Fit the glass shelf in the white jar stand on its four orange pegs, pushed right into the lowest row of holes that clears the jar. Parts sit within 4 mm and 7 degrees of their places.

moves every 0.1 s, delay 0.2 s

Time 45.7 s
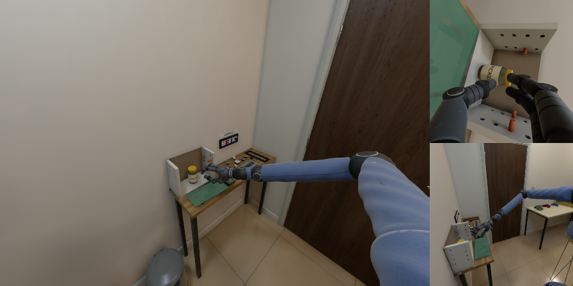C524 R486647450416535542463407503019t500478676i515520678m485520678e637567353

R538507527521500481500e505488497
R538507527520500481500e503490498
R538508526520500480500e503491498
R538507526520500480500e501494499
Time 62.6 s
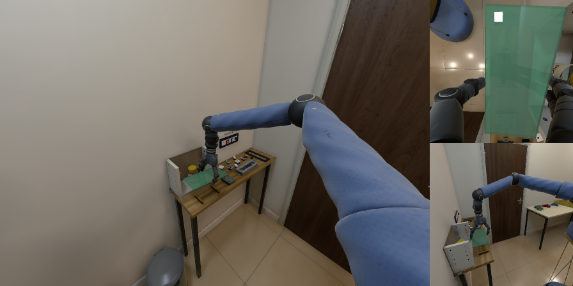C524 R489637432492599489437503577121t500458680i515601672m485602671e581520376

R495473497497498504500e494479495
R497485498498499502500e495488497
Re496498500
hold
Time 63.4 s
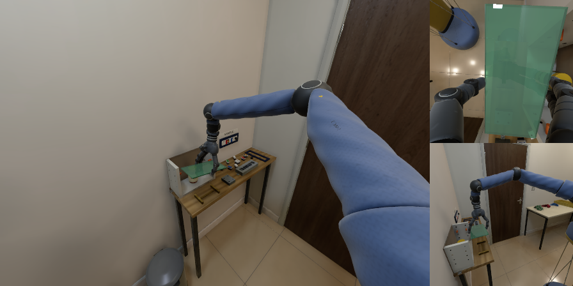C524 R487624431487598482434505575121t500458680i515601672m485602671e578512374

R477497522
R477497523
R478497523e459505505
R478496523e457506504
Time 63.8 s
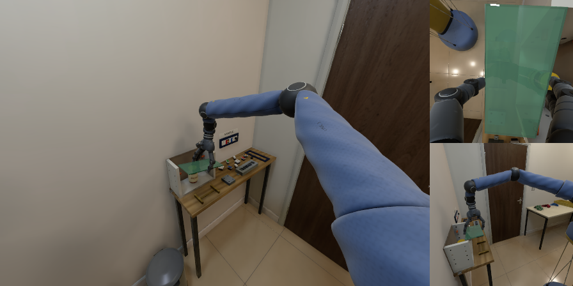C524 R479624440487597480434506575121t500458680i515601672m485602671e563514377

R478496523e456509503
R479498521502500500500e457510502
R482500518503500499500
R489503510505500496500
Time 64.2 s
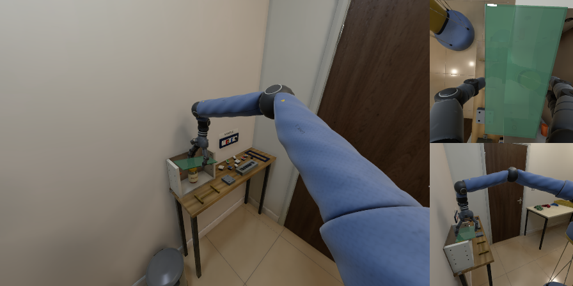C524 R471623451487597481434506575121t500458680i515601672m485602671e545516378

R495507502507500494500
R498509497508500493500
R499508497508500493500
R498506497507500494500
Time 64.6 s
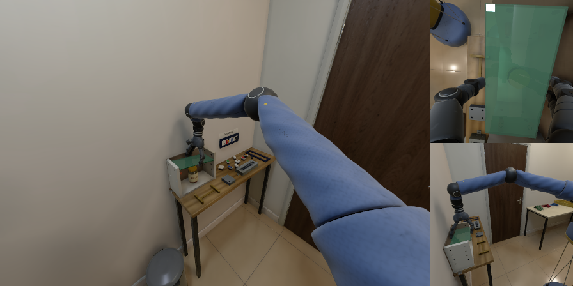C524 R467627455494599487434506575121t500458680i515601672m485602671e538517378

R498505498505500496500
R498505498503500498500
R499503499
R500500499
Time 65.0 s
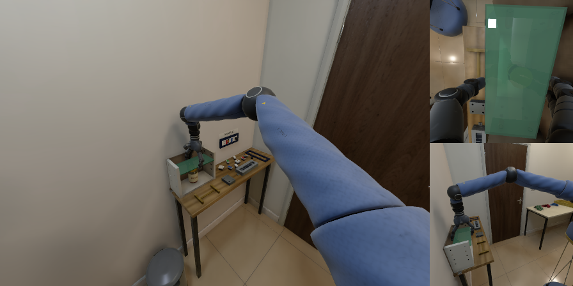C524 R467631455502600494435505576121t500458680i515601672m485602671e536517378

hold
hold
hold
Rt500493502i500502499m500502499
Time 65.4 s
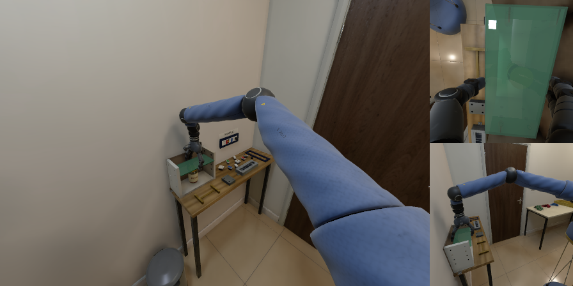C524 R467632456502600495435505576121t500458680i515601672m485602671e536518378

Rt500494501i500503498m500503498
Rt500494501i500504498m500504498
Rt500496500
Rt500497500i500501500m500501500
Rt500499500i500499501m500499501
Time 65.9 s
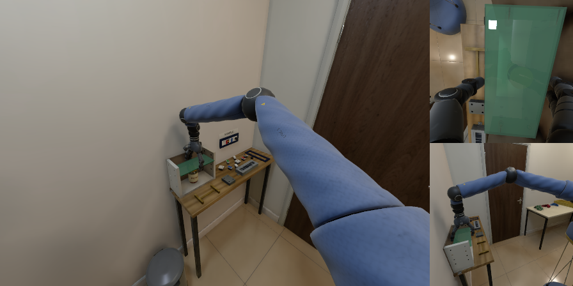C524 R467632456502600495435505576129t500452681i515604670m485604670e537518378

Ri500498502m500498502
R499499498i500497502m500497502
R499501498t500496500i500499501m500499501
hold
R500498498i500500499m500500499
hold
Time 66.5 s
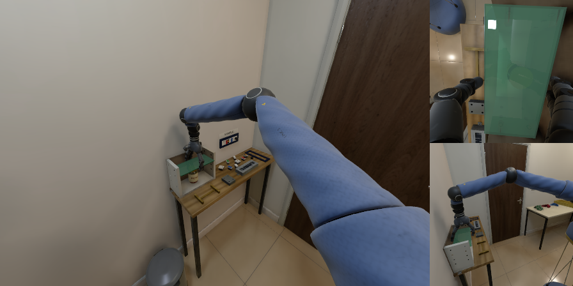C524 R466633456502600495435505576132t500448681i515603672m485603671e537518378

R500496498i500501498
R500490497502500500500
R501484496504500501500
R505483492504500502500t500494499i500500501m500500501e516489499
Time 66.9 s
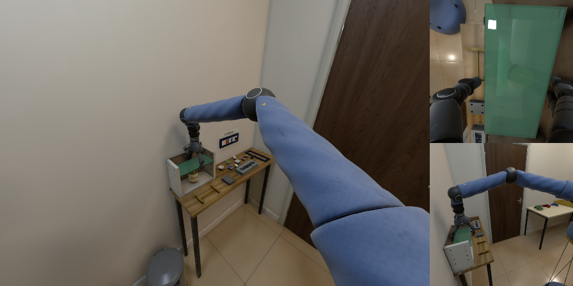C524 R467632456502600495435505576134t500446681i515603670m485603671e538517378

R510487487t500486497i500499502
R520492475t500484497i500498503
R529496466t500487497i500499501m500500501
R534498460t500492498e549493496
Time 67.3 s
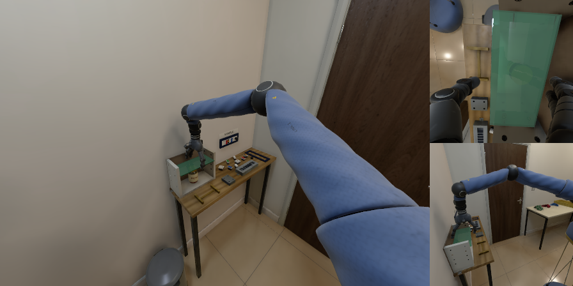C524 R470626452500600500435500576143t500438680i515604671m485603671e551511377

R534499459t500495498e546493494
R534500459t500497499i500501500e545496493
R532503462e542500493
R522508473
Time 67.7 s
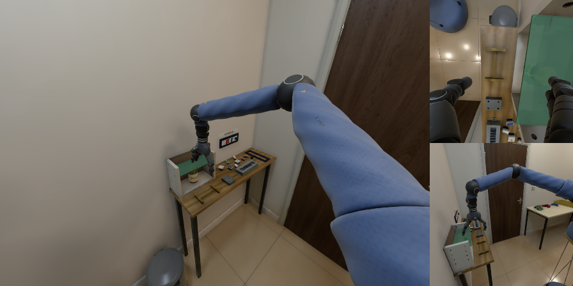C524 R484626435500600501435499576152t500427677i515603672m485604672e573507373

R511514485
R502515495
R498512500
R496506502
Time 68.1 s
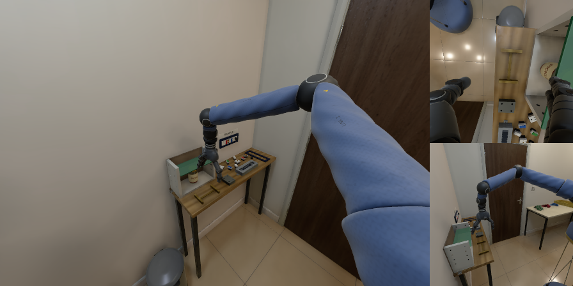C524 R492631426500600500435500576152t500426677i515604672m485603672e581509373

R495501503t500501500
R495498504
R495498504
R495499504
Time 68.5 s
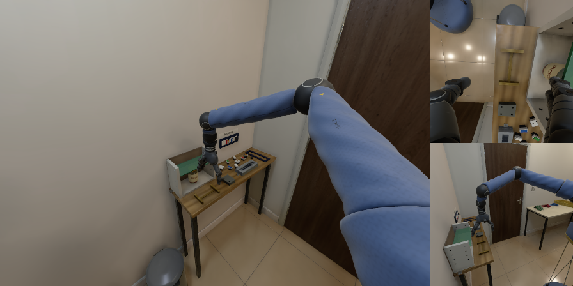C524 R490633427500600500435500576152t500426677i515604672m485603672e579510373

R494499504
R494499504
R495498504i500501499m500501500
R497498502i500502499
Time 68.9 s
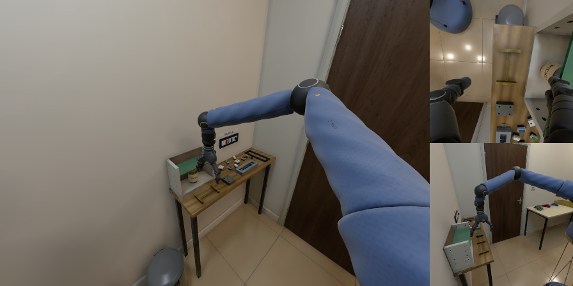C524 R488633430500600499435500576152t500427677i515603672m485603672e576511374

Rt500499500m500502499
hold
Rm500501499
R500498498m500500499
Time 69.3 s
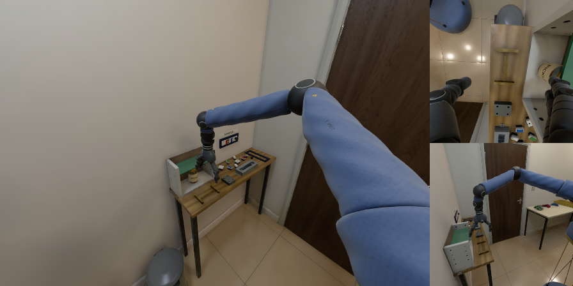C524 R488633431500600499435500576152t500426677i515604672m485604672e575511374

R504495493i500501499
R508491488502500501500i500500499e516495495
R508481489508500507500i500499500m500500501e538494489
R506471491514500512500t500501500m500500501e558497483
R505465494516500515500e564500479
